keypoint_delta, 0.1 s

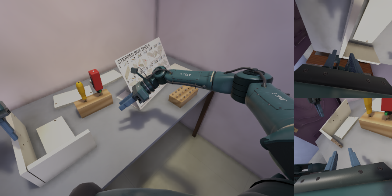R -106 420 420, -79 52 -31, -14 34 93, 34. L -460 401 236, 30 90 -31, 72 -1 69, 40. Base. Head -22 42. Camera 580, 0 67 74, 100 0 0

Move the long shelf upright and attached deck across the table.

R500500500 L500507502500498497500498497 B500500500
